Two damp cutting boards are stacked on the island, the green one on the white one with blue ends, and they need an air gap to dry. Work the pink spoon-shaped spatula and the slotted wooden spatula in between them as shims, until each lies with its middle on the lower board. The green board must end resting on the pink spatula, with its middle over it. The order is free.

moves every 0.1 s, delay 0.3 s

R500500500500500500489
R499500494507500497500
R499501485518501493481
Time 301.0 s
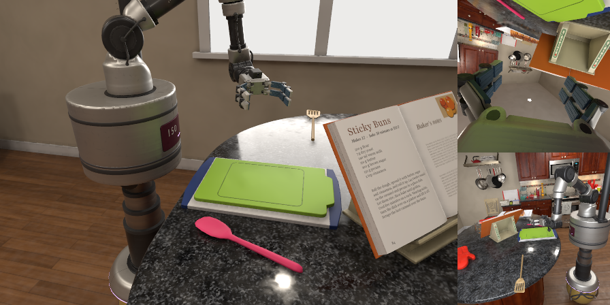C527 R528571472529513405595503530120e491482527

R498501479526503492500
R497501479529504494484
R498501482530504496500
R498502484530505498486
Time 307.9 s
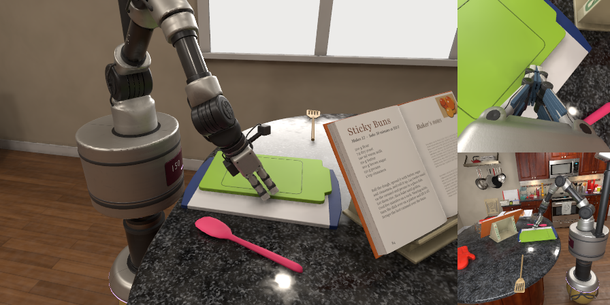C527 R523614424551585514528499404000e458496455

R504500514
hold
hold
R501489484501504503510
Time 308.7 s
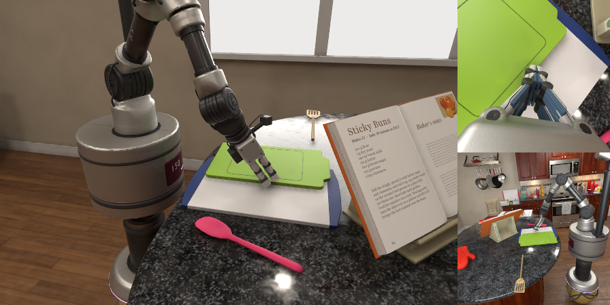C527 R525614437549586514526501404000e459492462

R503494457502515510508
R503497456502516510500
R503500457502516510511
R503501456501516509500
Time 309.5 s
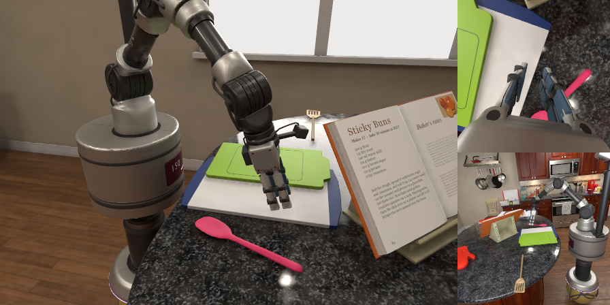C527 R527605401529596505484510402036e462502451

R503509457498516508500
R503514458498516508500
R504516463497515507500
R502512477498510504500
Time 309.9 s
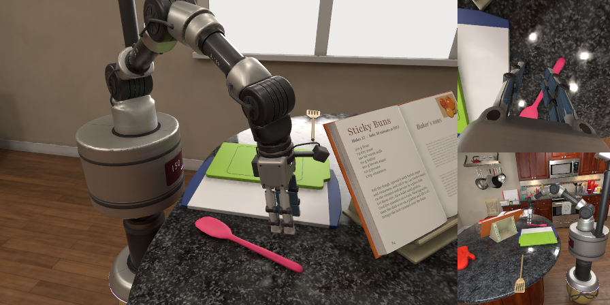C527 R528606383517598500460507408045e468515443

R501505491
hold
hold
hold
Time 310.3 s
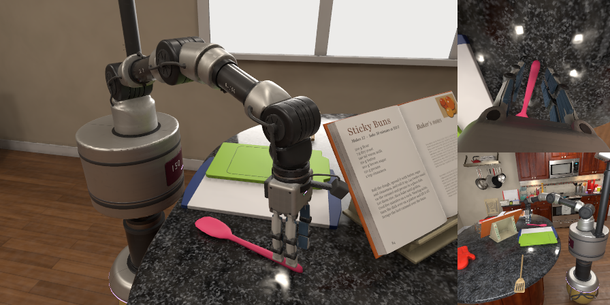C527 R529612369507600496443500418045e473536435

hold
R500507500500500500493
R501515500500500500487
R501520500
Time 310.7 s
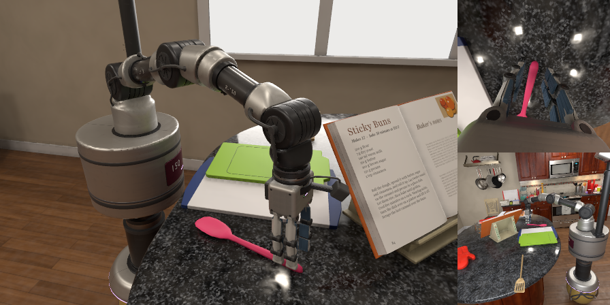C527 R529612369507600495442500418045e473536435

R501517500
R500510500
hold
hold
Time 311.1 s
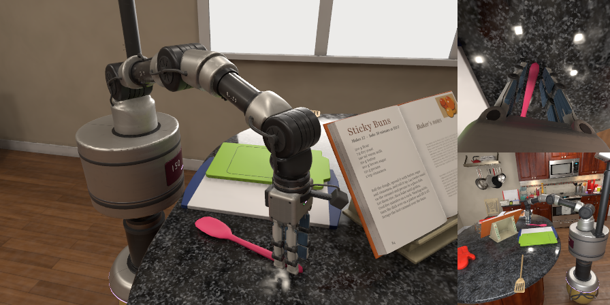C527 R529617369507600495442500418032e474538434

R500501500500500500468
hold
hold
hold
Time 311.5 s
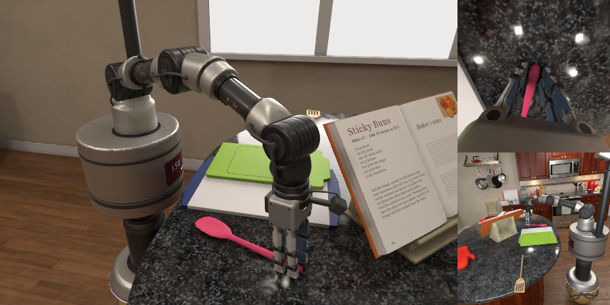C527 R529619369507600495442500418032e474539434

hold
hold
hold
hold
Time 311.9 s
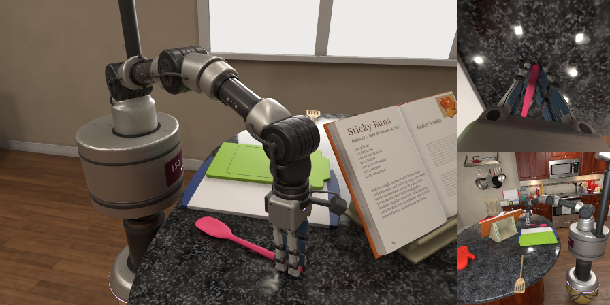C527 R529620369507600495442500418020e474539434

hold
hold
hold
R502481512499496500500
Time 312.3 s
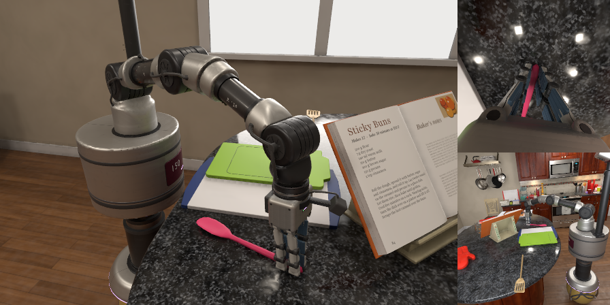C527 R529620369507600495442500418016e474539434

R503465527499492501500
R504463540499487501500
R504479546499483502500
R504490547498481501500
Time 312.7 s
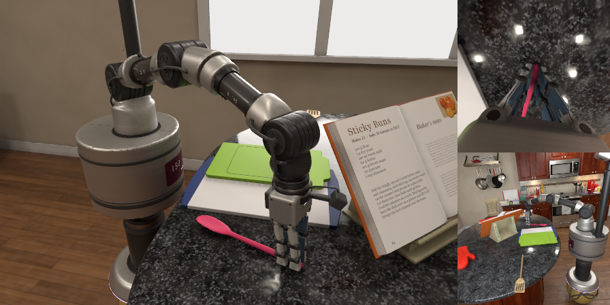C527 R530615372507600495446499416015e474536435

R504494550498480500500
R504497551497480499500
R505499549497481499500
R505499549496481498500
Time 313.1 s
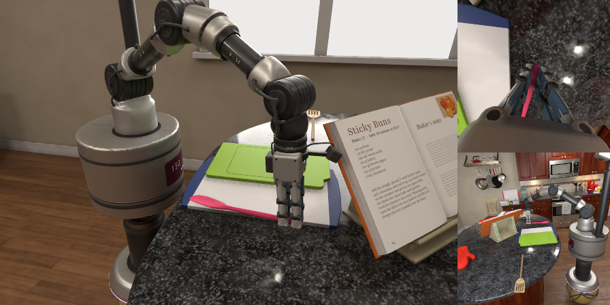C527 R532607390508599493467496406014e472515447

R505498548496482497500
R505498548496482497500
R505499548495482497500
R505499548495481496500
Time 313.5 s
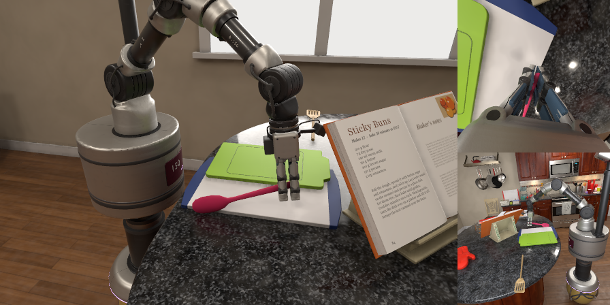C527 R534606411513599490495490401005e471502460

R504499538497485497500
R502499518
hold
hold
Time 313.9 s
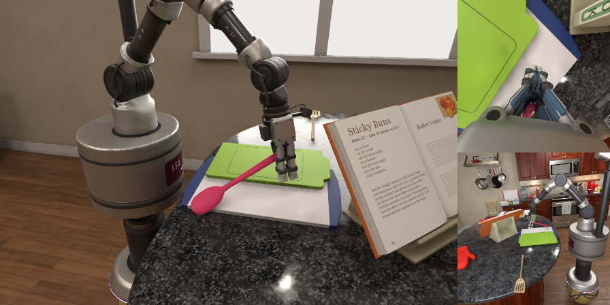C527 R536606431521597487520482404000e468493471

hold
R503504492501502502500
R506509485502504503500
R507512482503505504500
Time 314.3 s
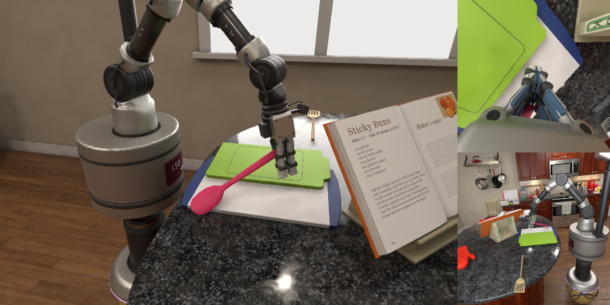C527 R537605433522597487523482404000e467492473

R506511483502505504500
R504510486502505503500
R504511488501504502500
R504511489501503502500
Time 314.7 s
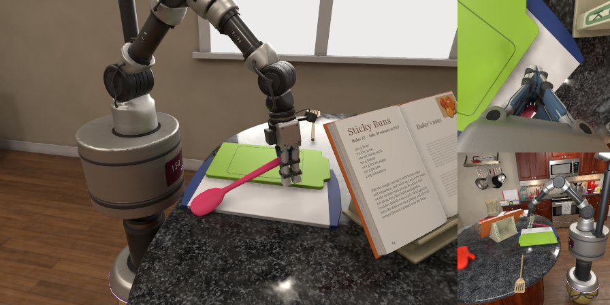C527 R539609428517598489519486403000e471496470

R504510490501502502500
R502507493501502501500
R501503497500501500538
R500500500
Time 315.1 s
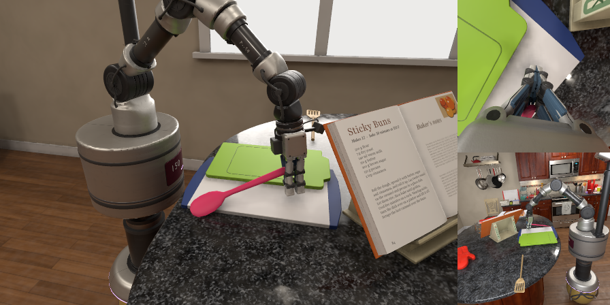C527 R540613423513599491514489402000e475502465

hold
hold
hold
hold
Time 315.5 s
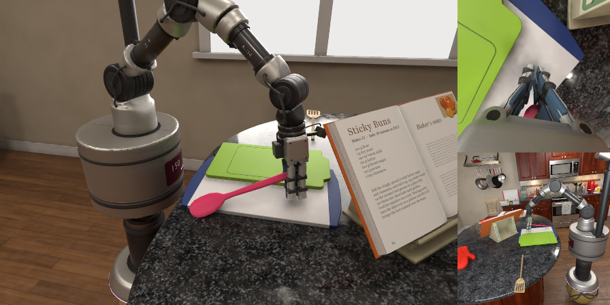C527 R541615421512599491513489401012e477504464

hold
hold
hold
hold
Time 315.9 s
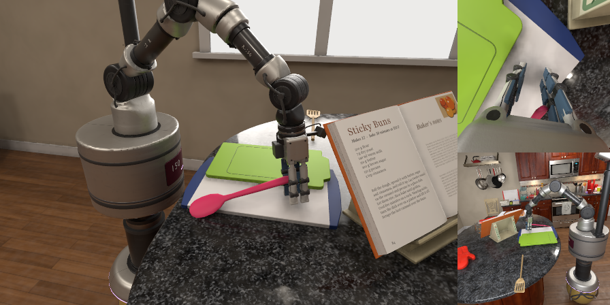C527 R541615421512599491513489401038e477504464

R507499500503500493500
R514499500506501486504
R516498500507501483500
R517498500507501482506
R518498500507501481500
R515498499507501483500
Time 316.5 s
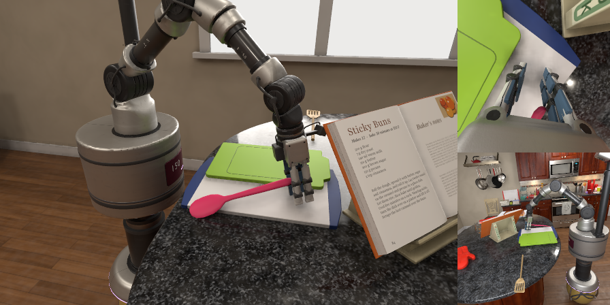C527 R544614421524597496511493401040e475504463

R509499498504501489500
R504499499
hold
hold
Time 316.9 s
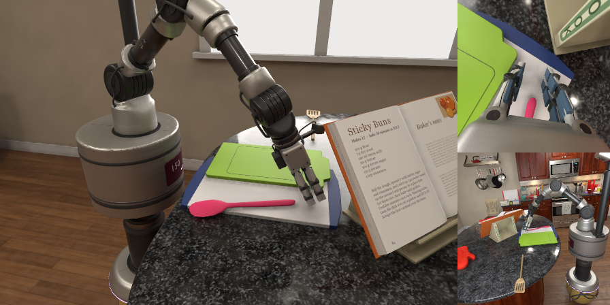C527 R551614421546589504509500400044e472504459

hold
R488492498500500505500
R476485495501499510500
R473488494501500514500
R476499494501500518500
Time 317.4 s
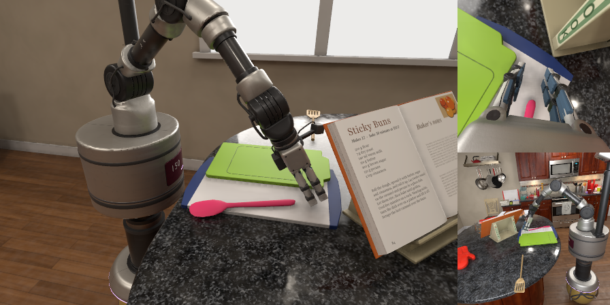C527 R551614421548588504508500400044e472504458

R479506494501500520500
R479506494501500520497
R478507495501500519500
R480508495500500518488
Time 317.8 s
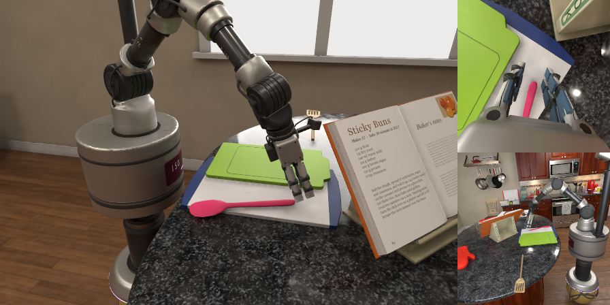C527 R542610419531595506509503400044e470502459

R487514497500500513500
R494517500
R498513501500500502500
hold
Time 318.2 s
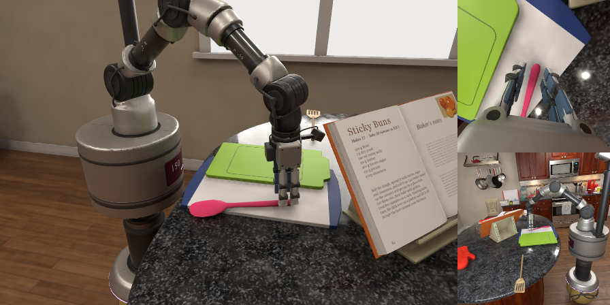C527 R533613417505600507508507401038e474507457

R500503501500500500468
hold
hold
hold
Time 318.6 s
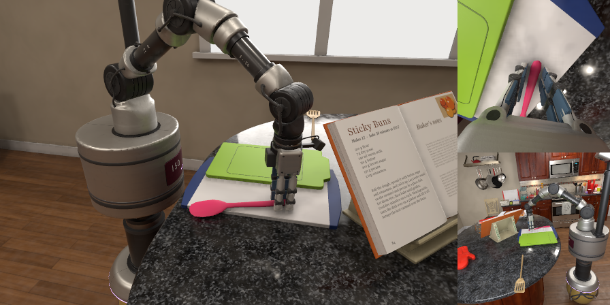C527 R532617417499600507507507400032e477510456

hold
hold
hold
R500502501
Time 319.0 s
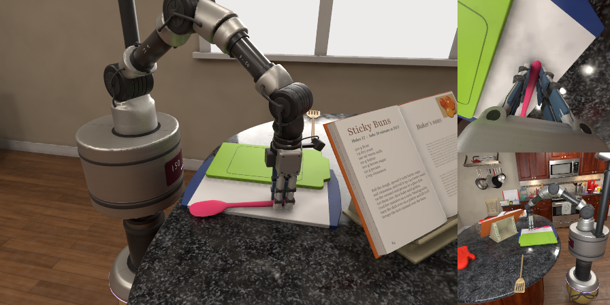C527 R532617417500600506507506400020e477510456

hold
hold
hold
R497480508498500500500
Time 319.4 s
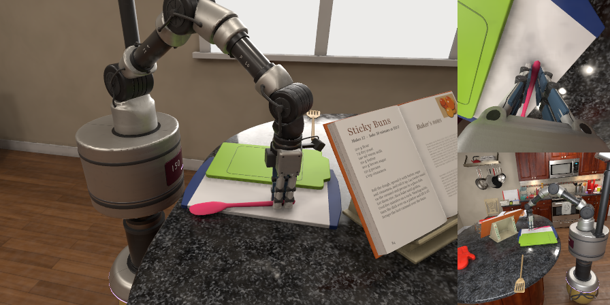C527 R532617417500600506507506400015e477510456

R495459516495499500500
R498450528490496499500
R502459538486493498500
R508473544483491498500
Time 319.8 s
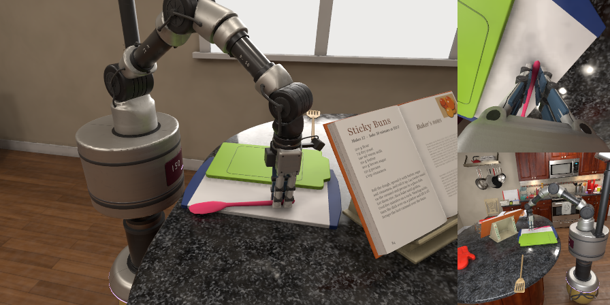C527 R531615418500600506507506400014e476508457

R510483547483491498500
R512490547483490497500
R513493544484490496500
R512495543484490496500
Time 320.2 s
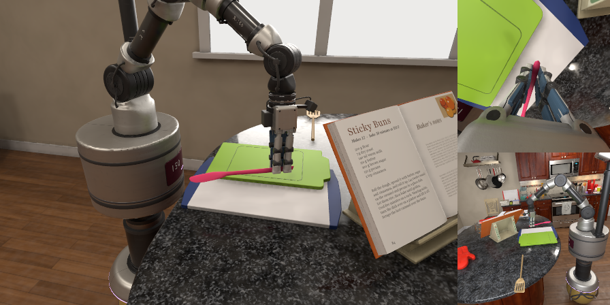C527 R532598432503599487515487402014e468492474

R511495542484491495500
R511495541484491494500
R511495540484490493500
R511495539485490493500
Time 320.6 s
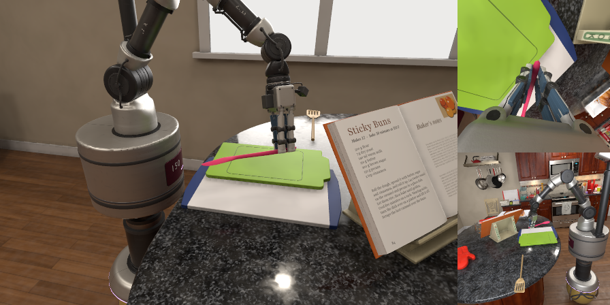C527 R537595451511593464528462412014e466486490

R511495538486490492500
R510495538486490490500
R510495539487491488500
R509495539488491486500
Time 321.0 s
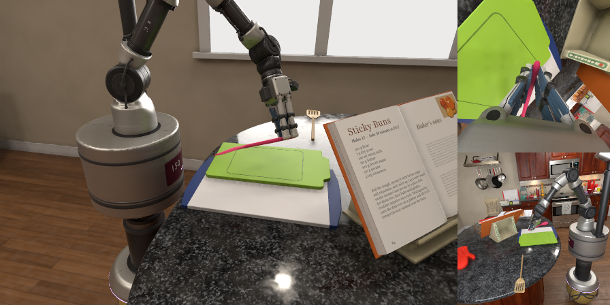C527 R542593468526581447534441427014e465485501

R509496539489491486500
R509497539489491485500
R509497540490492485500
R508498541491492484500
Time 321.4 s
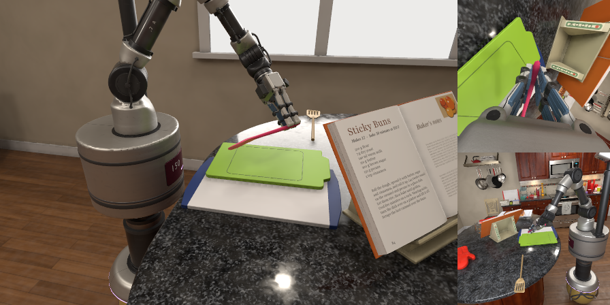C527 R546590484545563437532423445014e466486512

R507498542492493483500
R507499543492493483500
R508499544493493483500
R508500546494493482500
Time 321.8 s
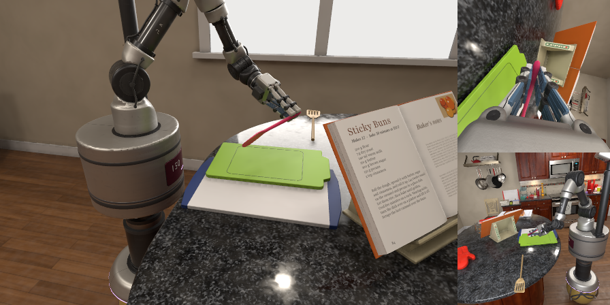C527 R549589501565542436519410461014e470492524

R507500548495494481500
R508501551495495481500
R508502552496496481500
R509505555496497481500
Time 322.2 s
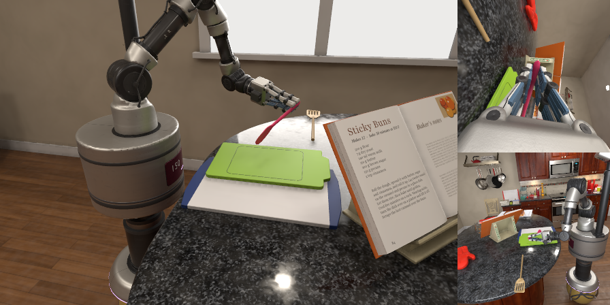C527 R553589519578517440499404471014e475503539

R509507554497498483500
R507513544498499487500
R505517529499500491500
R503519514
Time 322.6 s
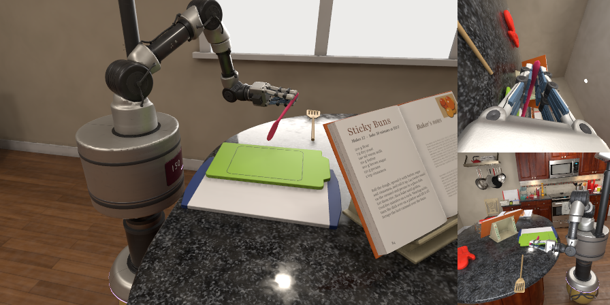C527 R556590541582491444474406476014e478520554

R502518505499500499500
R501511500
R500504499
hold
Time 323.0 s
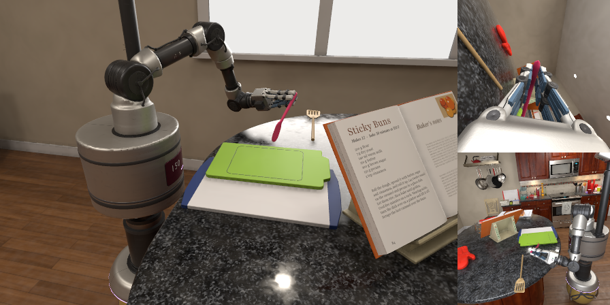C527 R559596555580478444460411478014e479538562

hold
hold
R500500500499500500519
hold
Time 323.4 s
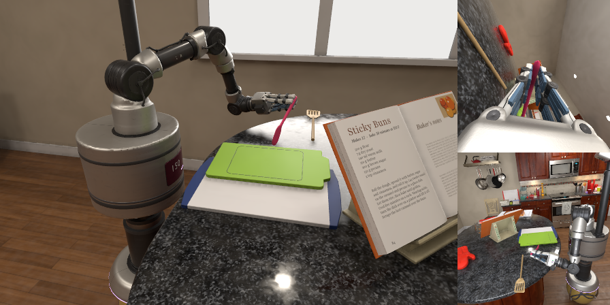C527 R559599555580478444461411478014e480540563

hold
hold
hold
hold
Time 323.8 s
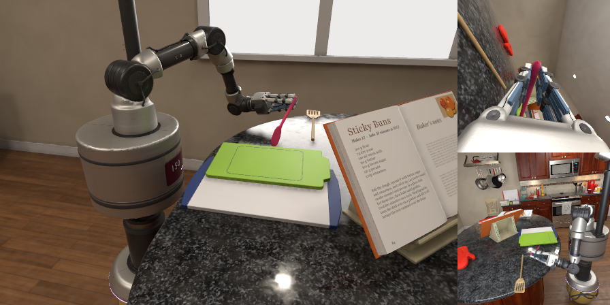C527 R559599555580478444461411479021e480541563

hold
hold
hold
hold
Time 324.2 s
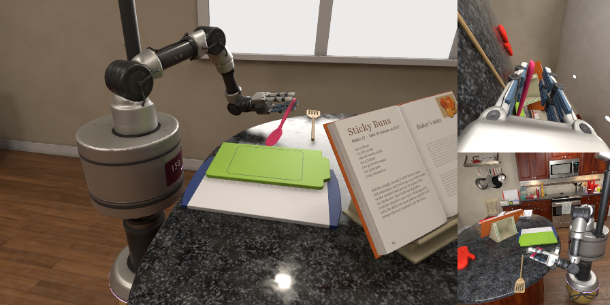C527 R559599555580478444461411479033e480541563

hold
R501507502503499507500
R501514503506497514500
R500517503507496518500
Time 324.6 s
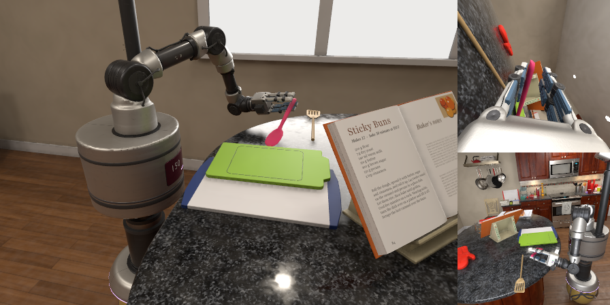C527 R559599555580478444461411479033e480541563

R500517502506496519500
R502515503506496519500
R502513503507496518500
R502512503507496518500
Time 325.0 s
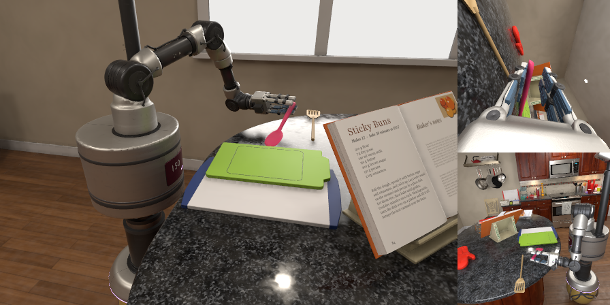C527 R559603556584494446476407472033e478534562

R502512503507496519500
R502510503507496519500
R502508503507496518500
R502506502506496518500
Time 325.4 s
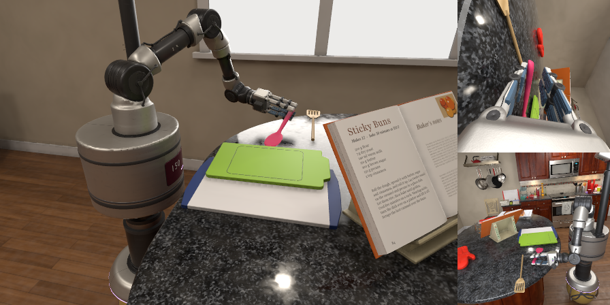C527 R560609557585521452502407463033e476524559

R502505501506496519500
R502503499507496518500
R502501499507497518503
R503501498506496518500
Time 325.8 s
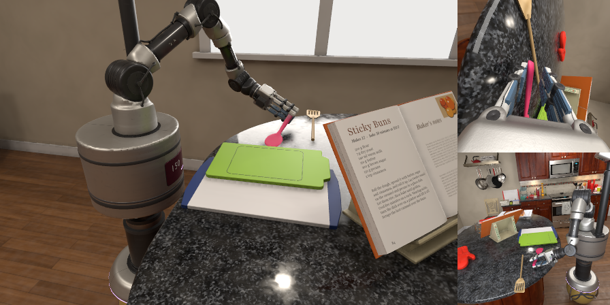C527 R560613558578547460528415455033e476515552

R505500498506496518500
R505501497507496519500
R505500499507496518500
R505501499506496518500
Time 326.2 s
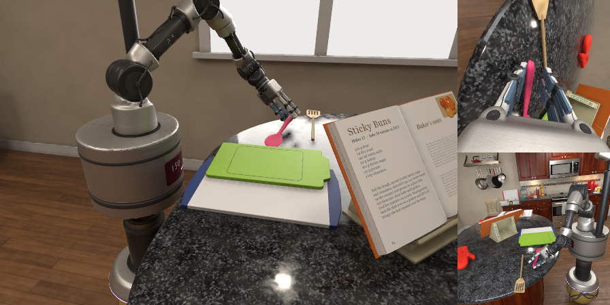C527 R561614558565570469551430450036e476508544

R504501499506496518503
R504501498507496519500
R504501498507496519504
R504501499507495518500
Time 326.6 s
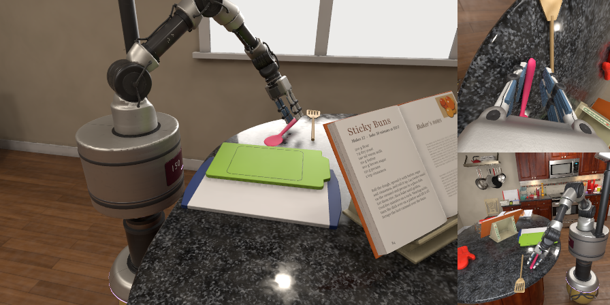C527 R563614557546586480569451447036e479507537

R504501499507495518500
R504500499507496518500
R504501499506496517500
R502502500504497511500
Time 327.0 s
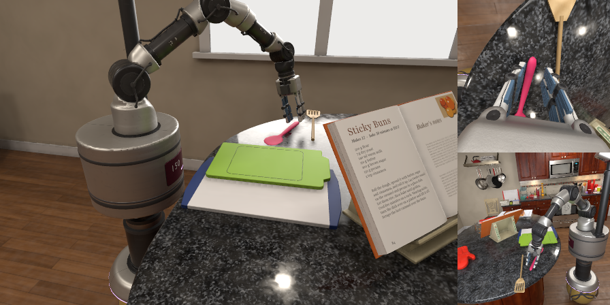C527 R565614556522597491582476448041e486511532

R500501500
hold
hold
hold
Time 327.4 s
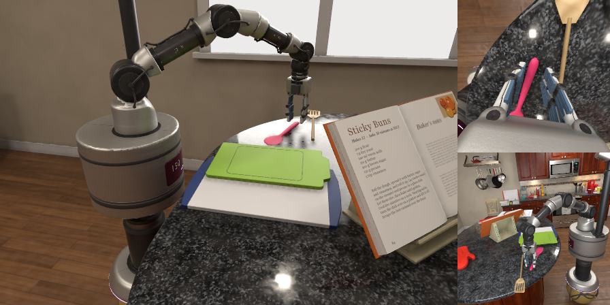C527 R567615556501600500588499452041e494522529

R500506502500503500496
R500511504500505500491
R500514505500506500500
R499513504500506500500
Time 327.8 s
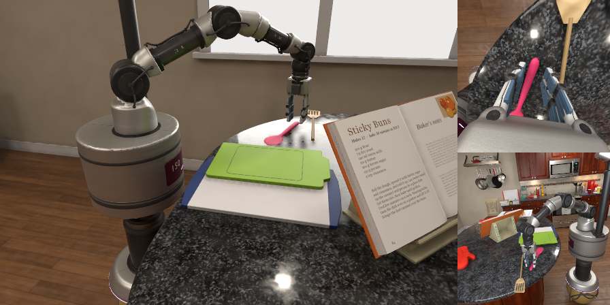C527 R567614556500600500588500452041e494522529

R499508502500504500500
hold
R500501500500500500490
R500501500500500500468
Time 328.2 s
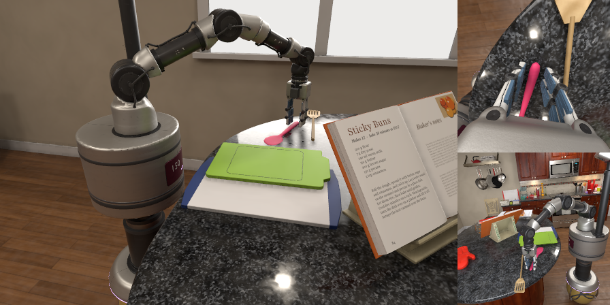C527 R567619558500600500583500445041e495525530

hold
hold
hold
hold
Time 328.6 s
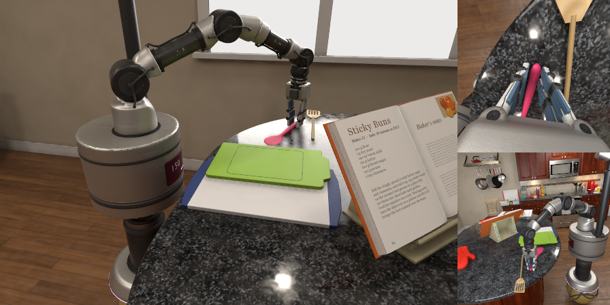C527 R566620558500600500583500444023e495525530

hold
hold
hold
hold
